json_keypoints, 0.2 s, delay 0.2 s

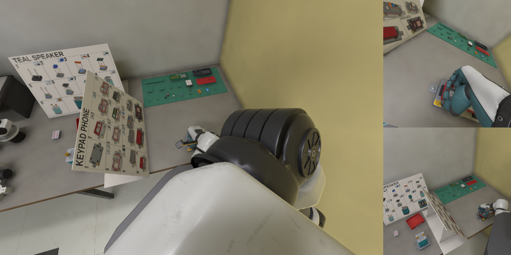R 234 -280 18, 13 17 -98, 77 -64 0, 2, tips 18 34 107, 18 57 108, 7 44 67, -10 41 60, -21 40 54. Base. Head -50 60. Camera 31 -55 684, 32 -38 -87, -76 -64 0
{"arm": {"points": [218.0, -300.3, 135.7, 225.3, -273.5, 18.5, 242.1, -287.4, 18.4], "thumb": [17.6, 33.6, 106.6], "index": [18.4, 57.2, 107.8], "middle": [6.5, 43.5, 67.3], "ring": [-9.5, 41.3, 59.9], "little": [-21.3, 40.1, 54.1]}, "base": [0.0, 0.0, 0.000], "head": [-0.871, 1.046]}

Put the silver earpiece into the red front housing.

{"arm": {"points": [216.3, -303.4, 129.7, 224.5, -275.5, 12.8, 240.0, -288.4, 12.6], "thumb": [18.4, 36.9, 105.4], "index": [19.3, 54.0, 106.9], "middle": [6.5, 43.6, 67.3], "ring": [-9.6, 41.5, 59.8], "little": [-20.9, 40.1, 54.0]}, "base": [0.1, 0.0, 0.000], "head": [-0.871, 1.045]}
